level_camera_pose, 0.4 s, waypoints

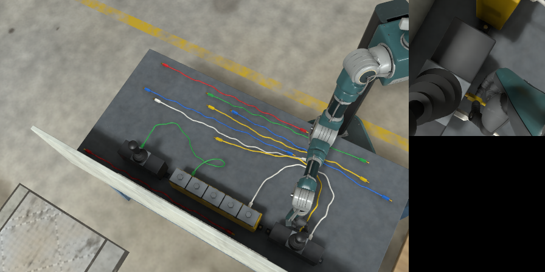R 255 1714 272, 49 68 -55, -64 70 31, 1, tips 18 35 106, 19 57 108, 6 45 63, -10 43 55, -22 41 51. Base. Camera 1760, -8 92 38, 100 9 0
R564929318549568445436570531001t500500500i500500500m500500500r500500500l500500500 B500500500

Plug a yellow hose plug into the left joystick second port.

R563928316549569447440571537000t503522486i505478484r500499500
